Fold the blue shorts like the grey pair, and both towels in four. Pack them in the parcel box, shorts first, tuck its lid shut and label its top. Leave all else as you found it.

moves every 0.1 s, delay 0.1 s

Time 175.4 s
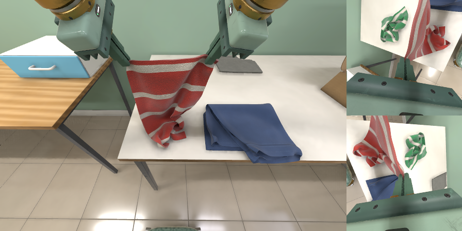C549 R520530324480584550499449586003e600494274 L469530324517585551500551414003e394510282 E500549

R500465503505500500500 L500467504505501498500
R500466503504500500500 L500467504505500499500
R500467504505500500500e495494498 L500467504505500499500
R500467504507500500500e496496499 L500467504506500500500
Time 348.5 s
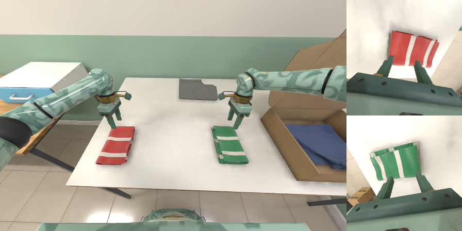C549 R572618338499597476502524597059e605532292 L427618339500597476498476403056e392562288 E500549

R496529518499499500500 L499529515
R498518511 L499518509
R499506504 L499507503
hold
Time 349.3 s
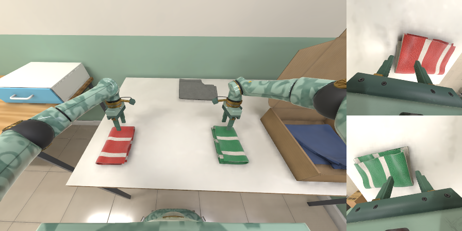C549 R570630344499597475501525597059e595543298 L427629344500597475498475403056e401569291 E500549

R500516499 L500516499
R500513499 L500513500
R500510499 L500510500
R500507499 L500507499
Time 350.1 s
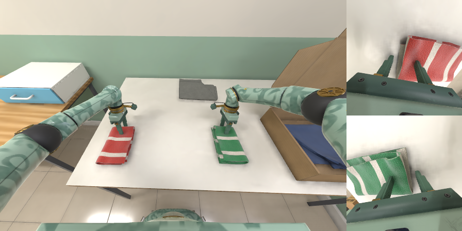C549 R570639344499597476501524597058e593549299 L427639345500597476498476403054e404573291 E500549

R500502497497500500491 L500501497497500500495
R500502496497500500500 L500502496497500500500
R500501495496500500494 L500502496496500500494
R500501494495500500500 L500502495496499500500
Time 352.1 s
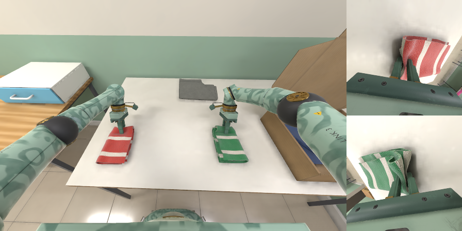C549 R570639339499589454501546589017e582554302 L427638340500589454499454411015e415571296 E500549

L500500500
hold
hold
L500500499
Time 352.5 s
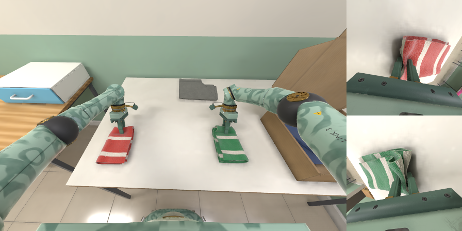C549 R570638339499589454501546589017e582554302 L427638340500589454499454411015e415571296 E500549

hold
R500500500500500500490 L500500500500500500493
L500500500500500500493
R500500499500500500493 L500500499500500500493
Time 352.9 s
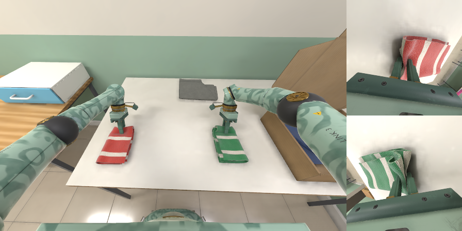C549 R570638339499589454501546589015e582554302 L427638340500589454499454411011e415571296 E500549

R500500499500500500493 L500500499500500500494
R500500500500500500493 L500501500501500500494
L500501500501500500495
L499501500500500500495
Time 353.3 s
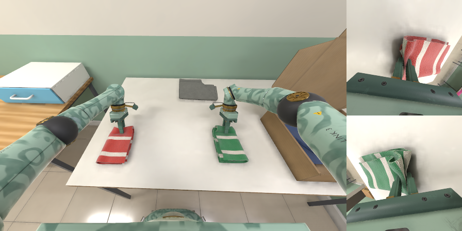C549 R570638339499589454501546589015e582554302 L427638340500589454499454411010e415571296 E500549

L499501500500500500495
hold
hold
R500497499 L500497500
R500493498501500500500 L500494499501500501500
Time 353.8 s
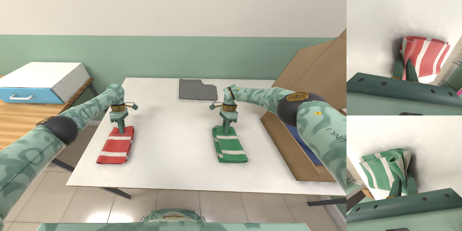C549 R570638339499589454501546589015e582554302 L427638340500589454498454411010e415571296 E500549

R500490498 L499491498502500501500
R500489497501500500500 L499489497
R499488497502500500500 L500488497502499499500
R500487496504500500500 L500487496503499499500
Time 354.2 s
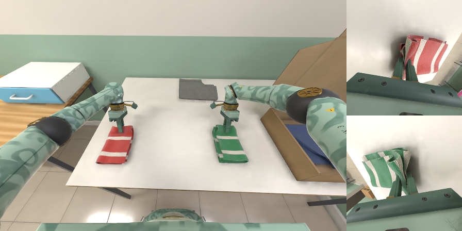C549 R570635338500590456501544590014e586550301 L427635339499590456499456410009e410570295 E500549

R500485495504500501500 L500486495504500500500
R499484494504500501500 L500484493504500500500
R499484493504501500500 L500483492503500500500
R500483491504501500500 L499483491503500500500
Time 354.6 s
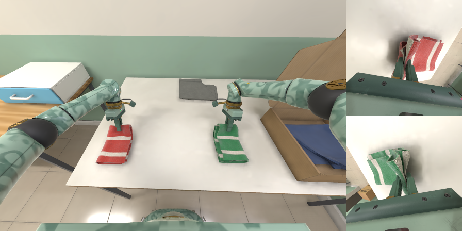C549 R570629337499592461500539592014e594543298 L427629337499592462499462408009e402568291 E500549

R500481490503500500500 L500482490504500500500
R500480489503500500500 L500480489504500500500
R500479489504500500500 L500478488504500499500
R500480489504500500500 L500479489503500499500
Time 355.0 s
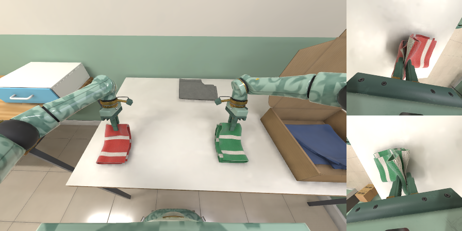C549 R570621332500594467501533594014e602536294 L427621333499595467499467405009e393565288 E500549

R499487492 L500487493
hold
R500499500 L500499500
L500499500501500500500
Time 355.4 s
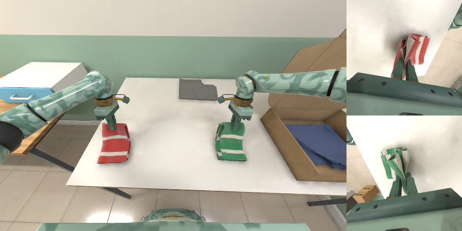C549 R570615330500596471501529596014e606532291 L427615331500595470498470405009e389562286 E500549

hold
hold
hold
hold
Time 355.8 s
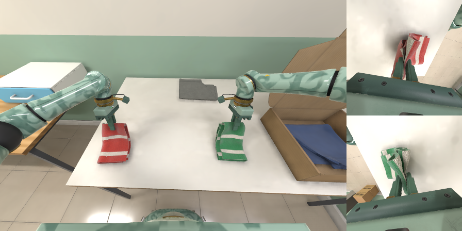C549 R570615330500596471501529596014e606532291 L427615330500596471498471404009e389562285 E500549

hold
R500490494502500500500 L500490494502500500500
R499480489504500500500 L500480489504500500500
R499475486505500501500 L500475486505499500500
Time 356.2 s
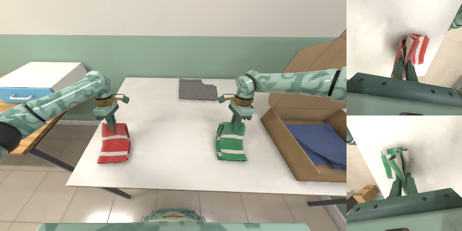C549 R570614328500596472501528596014e608531289 L427614329500596471498471404009e388561284 E500549

R499476487504500500500 L500476486505499500500
R499477489504500500500 L501477488504500500500
R499477490504500500500 L501478490504500500500
R498477489504500500500 L500477490504500500500
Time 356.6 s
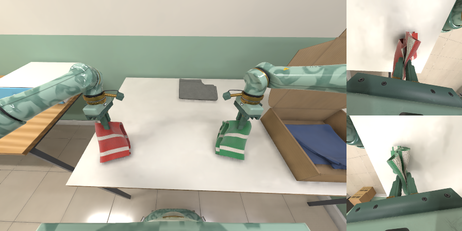C549 R570604324500598478501522598014e614525283 L427604325500598479499478402009e381555280 E500549

R498477489504500500500 L501477490505500500500
R499477491504500500500 L501478491505500500500
R498478492504500500500 L502477492504500499500
R496477492503500500500 L504477493503500500500
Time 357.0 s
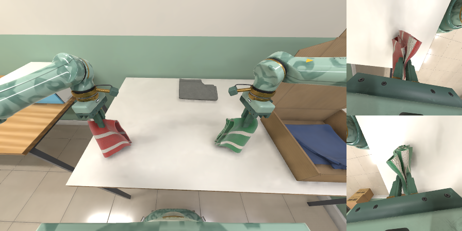C549 R569593319500599486501514599014e618521276 L427593320499599486499486401009e377549277 E500549

R494476492503500500500 L506477492503500500500
R491477492 L509477493
R487477492502500500500 L512477493502500500500
R484477493502501500500e495485499 L516477494502500500500
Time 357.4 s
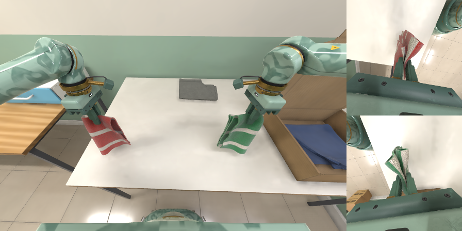C549 R567583316500600490501510600014e620517273 L430583317500600490499490400009e376543277 E500549

R483478494502500500500 L518478494503500500500
R482480495502500500500 L519480495503500500500
R481481495502500501500 L519482495502500500500
R481483496502500501500 L519483496502500500500e512490512
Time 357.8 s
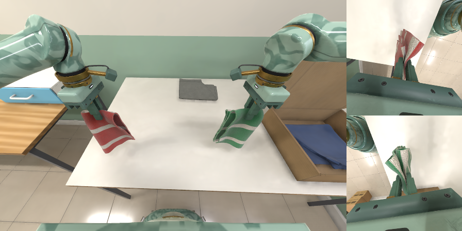C549 R559574313500600494501506600014e617511273 L438574315500600494499494400009e379537280 E500549

R480484497 L520484497
R478485498501500500500 L522485497
R477486498501500500500 L523486497501500500500
R476486497501500500500 L524486497502500500500
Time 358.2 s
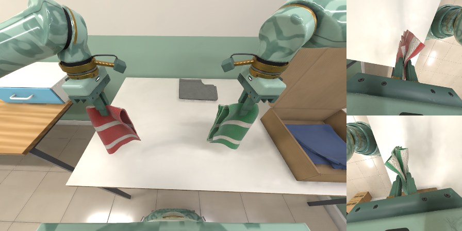C549 R552568312500600496501504600014e612507276 L445568313500600496499496400009e384532286 E500549

R475486497502500501500 L526486497
R473488498 L527487497502500499500
R471489498501500500500 L528489497
R469489499501500500500 L529490498
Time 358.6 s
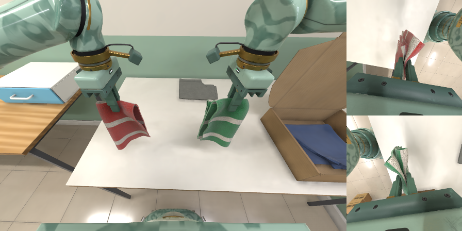C549 R541562311500600498501502600014e605503281 L456562312499600497499497400009e392526291 E500549

R468490499 L531490498502500500500e525492514
R468491499502500501500 L533491498
R469493499 L531493498
R481496499 L519496499
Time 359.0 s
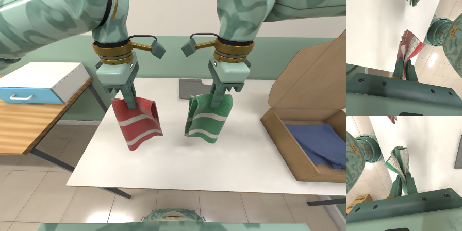C549 R526557311500600499501501600014e594499287 L472558311499600499499499400009e404521297 E500549

R493498500 L506498500501500499500
hold
hold
hold
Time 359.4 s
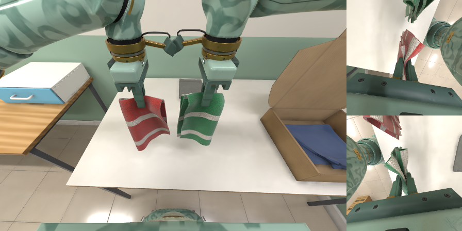C549 R520556311500600500501500600014e590498288 L477557311500600500499500400009e408520299 E500549

hold
hold
hold
hold
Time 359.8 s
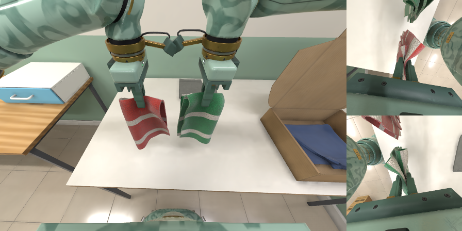C549 R521556311500600500501500600014e590498288 L476557311500600500499500400009e408520299 E500549

hold
hold
hold
hold
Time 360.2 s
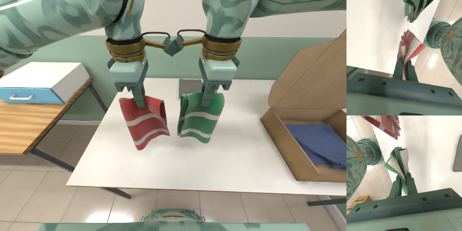C549 R521556311500600500501500600014e590498288 L476557311500600500499500400009e408520299 E500549

hold
hold
hold
hold
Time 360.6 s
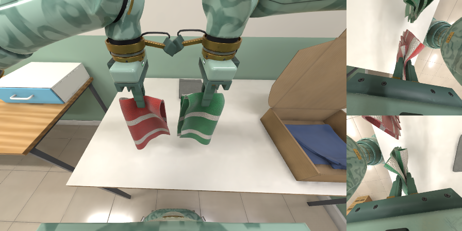C549 R521556311500600500501500600014e590498288 L476557311500600500499500400009e408520299 E500549

hold
hold
hold
hold
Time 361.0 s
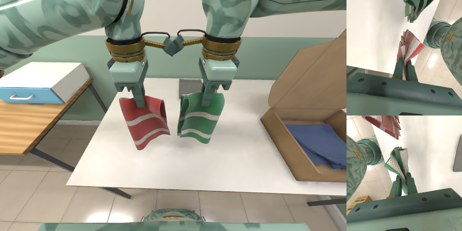C549 R521556311500600500501500600014e590498288 L476557311500600500499500400009e408520299 E500549

hold
hold
hold
hold
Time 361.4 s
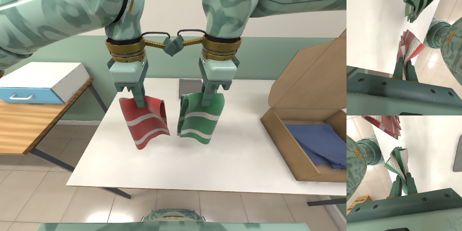C549 R521556311500600500501500600014e590498288 L476557311500600500499500400009e408520299 E500549

hold
hold
hold
hold
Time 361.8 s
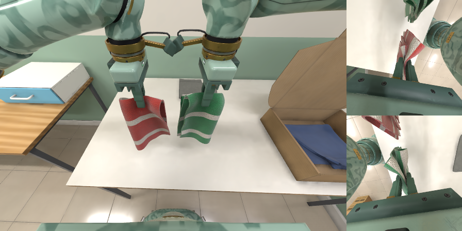C549 R521556311500600500501500600014e590498288 L476557311500600500499500400009e408520299 E500549

hold
hold
hold
hold
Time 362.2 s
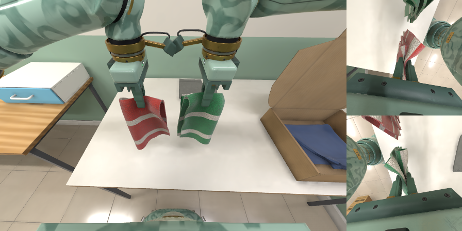C549 R521556311500600500501500600014e590498288 L476557311500600500499500400009e408520299 E500549

hold
hold
hold
hold
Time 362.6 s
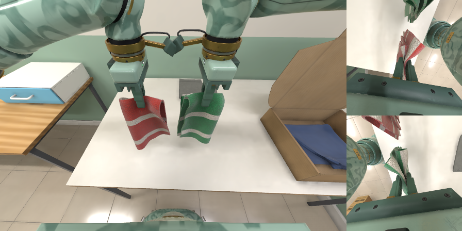C549 R521556311500600500501500600014e590498288 L476557311500600500499500400009e408520299 E500549

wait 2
B500497500
B500493500
B500489500
B499484499
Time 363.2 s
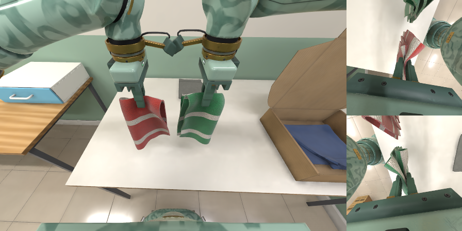C549 R521556311500600500501500600014e590498288 L476557311500600500499500400009e408520299 E500549

B499480499
B500476500
B500471500
L501500500 B499467499
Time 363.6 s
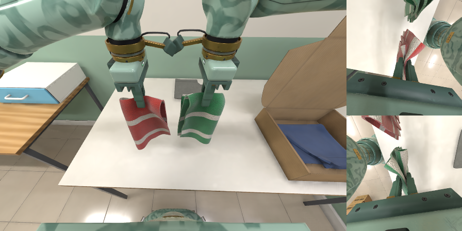C549 R521556311500600500501500600014e590498289 L476557311500600500499500400009e408520299 E500549

B499463499
B499459499
B499456499
B498453499
